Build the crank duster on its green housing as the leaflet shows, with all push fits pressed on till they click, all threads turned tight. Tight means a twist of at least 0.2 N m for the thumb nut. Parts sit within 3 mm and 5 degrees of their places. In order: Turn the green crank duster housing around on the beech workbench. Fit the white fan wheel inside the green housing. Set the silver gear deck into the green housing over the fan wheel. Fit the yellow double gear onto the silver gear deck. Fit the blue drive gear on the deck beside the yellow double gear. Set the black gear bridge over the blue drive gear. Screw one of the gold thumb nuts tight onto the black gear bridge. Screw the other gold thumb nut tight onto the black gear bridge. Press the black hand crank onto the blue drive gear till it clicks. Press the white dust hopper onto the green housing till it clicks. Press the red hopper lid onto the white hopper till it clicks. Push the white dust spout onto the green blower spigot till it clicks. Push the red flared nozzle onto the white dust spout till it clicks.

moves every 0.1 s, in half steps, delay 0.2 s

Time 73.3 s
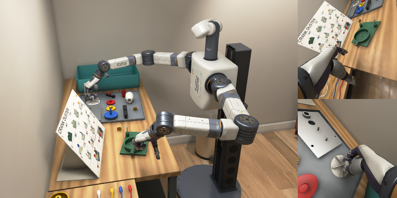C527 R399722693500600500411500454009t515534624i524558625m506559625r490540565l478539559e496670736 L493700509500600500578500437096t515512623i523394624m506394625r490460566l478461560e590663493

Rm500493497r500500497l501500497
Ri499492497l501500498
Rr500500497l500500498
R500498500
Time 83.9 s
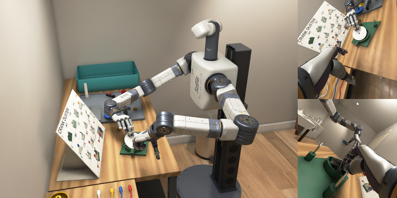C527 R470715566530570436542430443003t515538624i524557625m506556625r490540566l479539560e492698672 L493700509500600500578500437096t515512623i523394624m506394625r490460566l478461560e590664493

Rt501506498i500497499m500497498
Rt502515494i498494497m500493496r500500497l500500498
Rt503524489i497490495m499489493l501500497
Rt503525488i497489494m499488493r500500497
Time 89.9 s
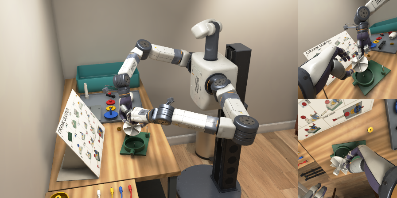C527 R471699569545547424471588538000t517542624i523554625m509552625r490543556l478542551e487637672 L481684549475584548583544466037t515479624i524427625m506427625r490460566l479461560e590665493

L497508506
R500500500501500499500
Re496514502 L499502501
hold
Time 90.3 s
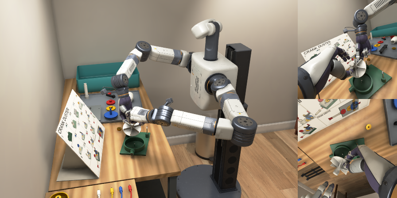C527 R471699569545547424475588540000t517542624i523554625m509552625r490543556l478542551e487637671 L480686552473582550583546468037t515479624i524427625m506427625r490460566l479461560e589666494

hold
Rt499523490i498488495m496489494
hold
hold
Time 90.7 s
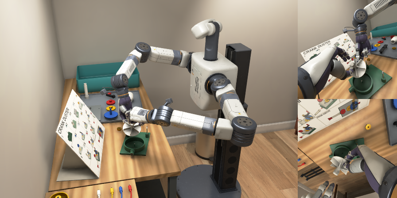C527 R471699569546547424476588540000t517542624i523554625m509552625r490543556l478542551e486639671 L479686552473582550583546468037t515479624i524427625m506427625r490460566l479461560e589666494

Rm500490495
hold
L496500502498500496500
L493502502497502492500
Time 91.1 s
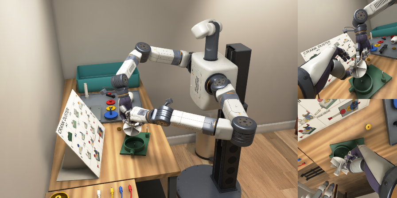C527 R471699569546547424476588540000t516542624i524554625m505553625r490543556l478542551e486639671 L480686552473582550583546467037t515479624i524427625m506427625r490460566l479461560e589666494

L490502505497504489500
L487504505495504487500
L488502508495504487500
L488504508495504487500
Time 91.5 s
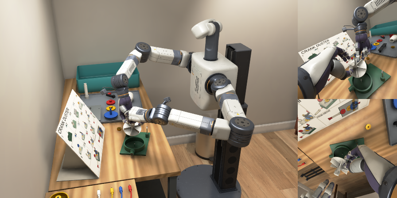C527 R471699569546547424476588540000t516542624i524554625m505553625r490543556l478542551e486639671 L478687552480585549585540465037t515479624i524427625m506427625r490460566l479461560e584667494

L489506509494504489500
L489510509495504490500
L492518512498502493500
Rt499522489 L493524513498502496500t500496500i500504500m500504500
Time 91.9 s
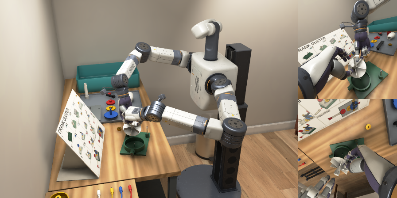C527 R471699569546547424476588540000t516542624i524554625m505553625r490543556l478542551e486639671 L476688554489588545587531461037t515479624i524427625m506427625r490460566l479461560e577668494

L496524513
L498522511t500496500i500504500m500504500
L499514507t500497500i500504500m500504500
Lt500497500
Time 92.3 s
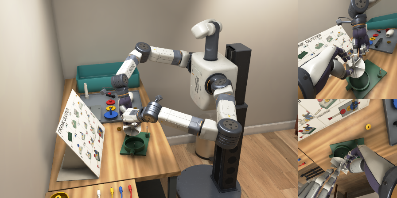C527 R471699569546547424476588540000t515542624i524554625m505553625r490543556l478542551e486639671 L475692557492589545587528459031t515476624i524431625m506430625r490460566l479461560e575669495

Lt500501500i500499500m500499500
Lt500496500i500502500m500501500r500500499l500500499
Lt500497500i500504500m500504500
Li500504500m500504500
Lt500497500i500504500m500504500
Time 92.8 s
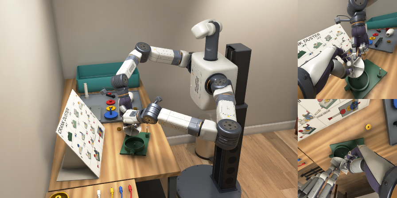C527 R471699569546547424476588540000t515542624i524554625m505553625r490543556l478542551e486639671 L475694557492589545587528459025t515473624i524433625m506433625r490460566l479461559e575670495

Lt499497500i500504500m500504500l500500501
Li500504500m500504500r500500501
Lt500497500i500505500m500504500
Lt500497500i500501500m500504500
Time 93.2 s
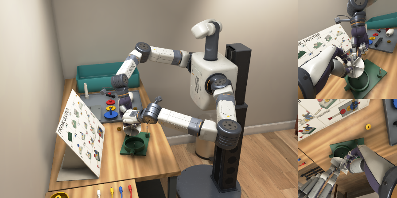C527 R471699569546547424476588540000t515542624i524554625m505553625r490543556l478542551e486639671 L475694557492589545587528459015t515469624i524439625m506439625r490460566l478461559e575670495

Lt500501500m500504500
Lm500504500
Lm500504500
Lm500504500
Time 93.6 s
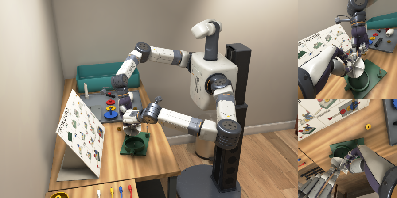C527 R471699569546547424476588540000t515542624i524554625m505553625r490543556l478542551e486639671 L475694557492589545587528460012t515469624i524439626m506443625r490460566l478461560e575670495

Rt499522490 Lm500504500
Lt501493499i499504499m500502499r500500499l501500499
Lt501486496i499508498m500504497r500500497l501500497
Lt501489497i499506498m500502497
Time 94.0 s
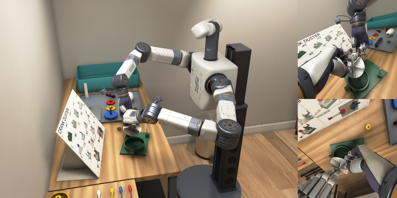C527 R471699569546547424476588540000t515542624i524554625m505553625r490543556l478542551e486639671 L475694557492589545587528460011t515469624i524440626m506448625r490460566l478461560e575670495

Lt501490497i499507498m500503498r500500497l501500497
Lt501490497i498508497r500500497l501499497
Lt501489497i498509497r500500497
Lr500500497l500500498
Lt502488496i498509497r500500497l500500498
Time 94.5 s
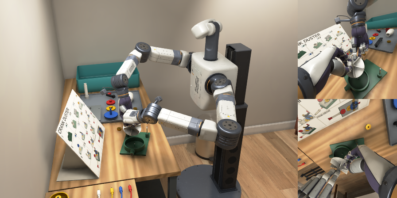C527 R471699569546547424476588540000t515542624i524554625m505553625r490543556l478542551e486639671 L475694557492589545587528460006t515466624i524440625m506449623r490460561l479460555e575670495

Rt498516493i498491496m500492496 Lt502487496i498510497m500503499l500500498
Rt499506498i499497499m500497499 Lr500499497l500499498
Rt500499500i500501500m500501500 Lt502487496i498511496l500499498
Rt500497500i500503500m500503500 Lt502486496
Rt500495500i500505500m500505500 Li498511496r499499499l500499499
Rt500488500i501511500m500512499r500498504l500499504 Lt502485495
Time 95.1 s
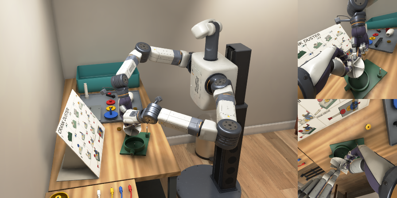C527 R471699569546547424476588540000t515540624i524556625m505555626r490543556l478542551e486639671 L475694557492589545587529460005t515466624i524441625m506450623r490459557l479459552e575670495

Ri500509500r500499503l500499503 Lr500498499
Rt500493500m501506500r500498507l501498506 Lt503484495i498512496
Ri499501500r500499504l500500503 Lm499503499
Rr500500504l500500503
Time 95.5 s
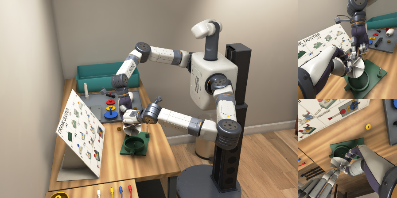C527 R471699569546547424476588540021t515529624i524565625m505566625r490542560l478540554e486639671 L475694557492589545587528460005t515465624i524441626m506450624r490458556l478458551e575670495

R499500501r500500502l500500502 Lt503484494i497515495m500503499r499499500
R493494510r500500502
R487486520
R484482529r500500502l501500501
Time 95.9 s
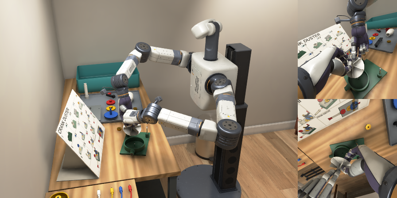C527 R470699570546547424476588540022t515528624i524565625m506565626r490541564l478540558e486639672 L475694557492589545587528460003t514464623i525440626m506452623r490457556l478458551e575670495

R483482533500498500500r500499501 Li496516494m500501501
R486480539503490503500r500499501
R487480543509480505500l500499501e503484517
R492482547512474508500e504478507
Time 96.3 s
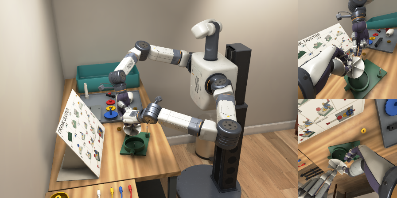C527 R467695577547548426474588540022t515528624i524565625m506565626r490540566l479540559e486637678 L475694557492589545587528459003t514464623i525440626m506452624r490457556l478458551e575670495

R496484545513470509500
R497488544513466512500 L500504503496500499500
R499490540512466514500 L500508503490500496500
R500494535512466514500 L499510504487502493500t504485494i496517493m500500499
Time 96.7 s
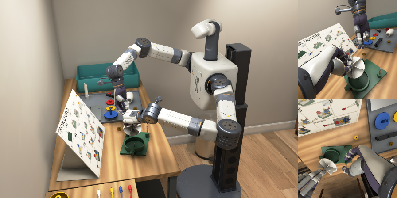C527 R466692588558558443459582541022t515528624i524565625m506565626r490540566l478539560e487633679 L475694557492590544587528459003t514464623i525440626m506452624r490457556l478458551e574670495

R500496533510466512500 L499510504484502493500
R501496528509466514500 L499512504484502493500
R502498527508468515500 L499512504484502493500t505484495m500499501
R502500527508468515500 L499512504484502493500
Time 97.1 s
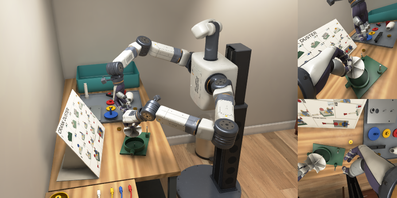C527 R467691596564568463442574534022t515528624i524565625m506565626r490540566l478539560e487631680 L475697558497594534588519456003t514464623i524440626m506453623r490457556l478458551e571669496

R504500525508468515500e507480507 L500514506484500493500
R504500523506466517500 L500518506484500493500
R505502521503466517500 L499518504484500493500
R504504523503466517500 L497522506484500493500
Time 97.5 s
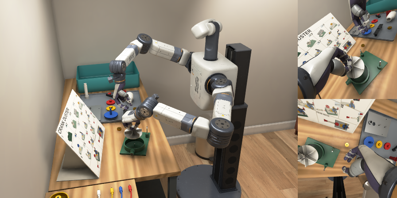C527 R467691602562577482427564521022t515528624i524565625m506565626r490540566l478539560e489628682 L475700558501597523588510453003t515464624i524440626m506452624r490457556l478458551e566669497

R504504523503468517500 L497528506486500495500
R505504521501468517500 L500534506488500495500m500498501
R506502520501466517500e507484525 L500538506490500496500e487500505
R505502521499466518500e508484527 L500534506491500497500
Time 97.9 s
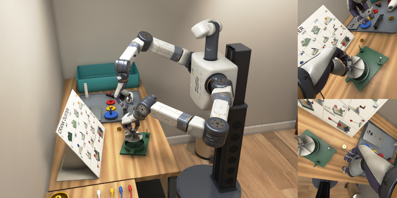C527 R468692607554584498416554503022t515528624i524565625m506565626r490540566l478539560e489626686 L475706559506599512588501453003t515464624i524440626m506452624r490457556l478458551e562669498

R504502523498468517500e505490532 L500524503494500497500
R505504524496468516500e504494537 L500516503t505487495i497516494m500497501
R506504522496468516500 L499508501499500499500t505489497i497514495
R508504524495468517500
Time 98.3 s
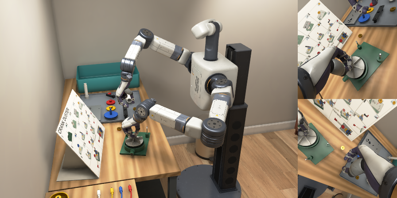C527 R469693612542590509412543480022t515528624i524565625m506565626r490540566l478539560e491623693 L475712560508599508588497453003t515464624i525440626m506452624r490457556l478458551e561670498

R506504522493466516500 Lm500499501
R505504524493466516500
R507506525492468514500
R507504525491468513500 L500500500
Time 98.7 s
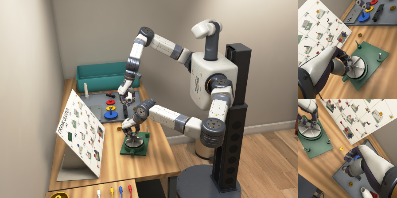C527 R469694618527595514415531457022t515528624i524565625m506565626r490540566l478539560e492623702 L475712560508599508588497453005t516465624i524440626m506450625r490457556l478458551e560670499

R507504525491466513500e509508555
R504504525489466515500
R504504525488468513500
R505506527488468510500
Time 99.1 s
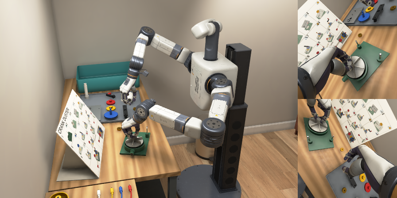C527 R470695623514598512426518436022t515528624i524565625m506565626r490540566l478539560e493625714 L475712560508599508588497453005t516465624i524440626m506450625r490457556l478458551e560670499

R505506527488468510500
R505504524488470510500 Lt503488496
R505502521488474508500
R502502515492480503500
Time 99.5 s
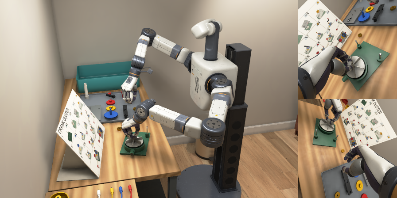C527 R471696628503600505442506419022t515528624i524565625m506565626r490540566l478539560e496632726 L475712560508599508588497453005t516465624i524440626m506450625r490457556l478458551e560670499

R502502510494488503500
R499502504499494501500
R500502503
R500500500499500499500
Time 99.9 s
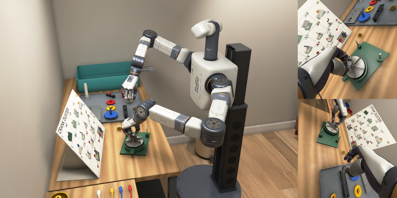C527 R471697630500600501451501413022t515528624i524565625m506565626r490540566l478539560e498635732 L475712560508599508588497453005t516465624i524440626m506450625r490457556l478458551e560670499

R500500500
R500500500500500500500
hold
R500500500
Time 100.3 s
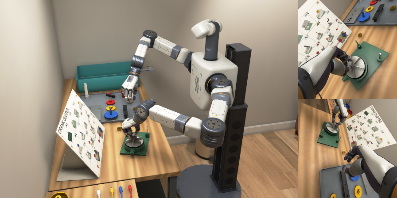C527 R471697630501600500451501413022t515528624i524565625m506565626r490540566l478539560e498636732 L475712560508599508588497453005t516465624i524440626m506450625r490457556l478458551e560670499

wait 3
L501500499502500504500
L503504497t502488496
L503508497502500504500
L501510499
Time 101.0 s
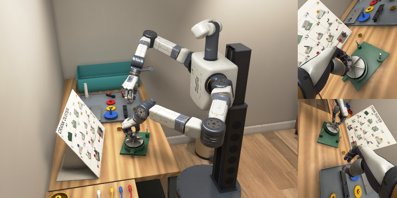C527 R471697631501600500451501413022t515528624i524565625m506565626r490540566l478539560e498635732 L475712559506599508588498453005t515465624i524440626m506450625r490457556l478458551e562670498

L500510500501500501500
L500512500
L500512500
L500512500
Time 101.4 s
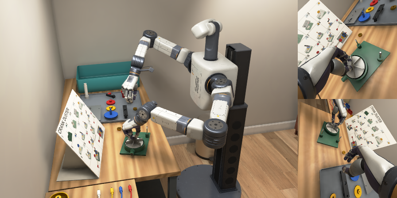C527 R471697631501600500451501413022t515528624i524565625m506565626r490540566l478539560e498635732 L475714559505599509588500453005t515465624i524440626m506450625r490457556l478458551e563671498

L500512500
L500512500
L500510500
L500510500
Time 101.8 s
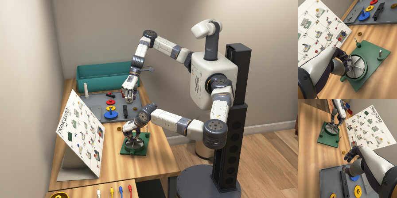C527 R471697630501600500451501413022t515528624i524565625m506565626r490540566l478539560e498635732 L475717559505599509588500453005t515465624i524440626m506450625r490457556l478458551e563672498

L500512500
L500512500
hold
hold
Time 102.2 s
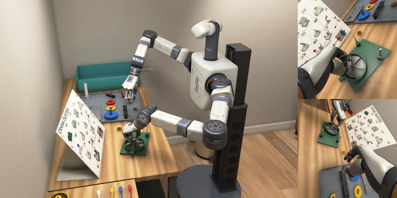C527 R471697631501600500451501413022t515528624i524565625m506565626r490540566l478539560e498635732 L475719559505599509588500453005t515465624i524440626m506450625r490457556l478458551e563672498

L500500500t503486495i497515494m500501499
hold
hold
Lm500499500
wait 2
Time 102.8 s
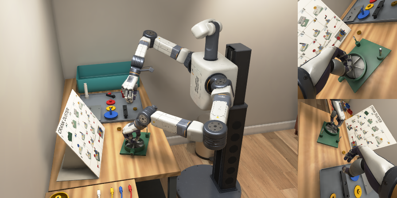C527 R471697631501600500451501413022t515528624i524565625m506565626r490540566l478539560e498635732 L475720559505599509588500453004t515465624i524440626m506451624r490457556l478458551e563672498

Rt500499501i500502501m500499499
Rt500490502i499512502m499492494
Rt500476502i497526502m499481477
Rt500466499i494534498m500480462
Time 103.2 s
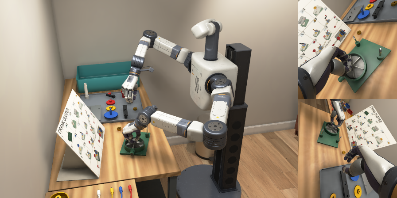C527 R471697631501600500451501413025t515526625i523569627m506563624r490540566l478539560e498635732 L475720559505599509588500453004t514465624i524440626m506450624r490457556l478458551e563672498

Rt500469497i493528496m501488463
Rm501496475
hold
Rm500500494
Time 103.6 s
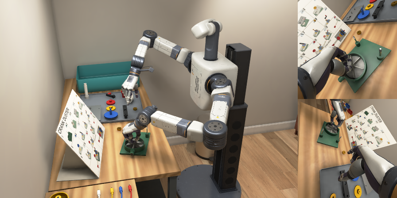C527 R471697631501600500451501413069t515490624i516605624m506543581r490540566l478539560e498635732 L475720559505599509588500453004t514465624i524440626m506450624r490457556l478458551e563672498

Rm500501496
R493502504500502500500t500511502i499488502 Lt502493498i499508497
R479506513500508500500 Lt501500500i500501500
R461510527499514499500t500514501i500487501 L499492499t500502500i500498500m500498500
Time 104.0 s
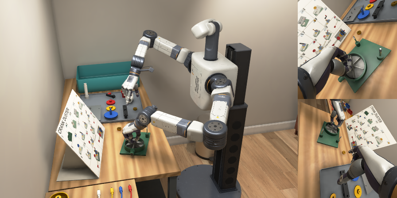C527 R471697631501600500451501413068t515490624i515603625m506544574r490540566l478539560e498636732 L475720559505599509588500453005t514465624i524440626m506450624r490457556l478458551e563672498

R445514536499520499500t500510500i500489500 L499476499t500504500i499496500m500495500
R429518546497526497500t500508499i500490499 L496452502t500510500i500491499m500483500r500501502l500501501
R421520552497530497500t500509500i500490500 L493430507t500517500i499485499m500476501r500502505l500501504
R414522557499530499500t500510500i500488500e506512514 L486414515t501512500i500489499m500481501r500501504l500501503
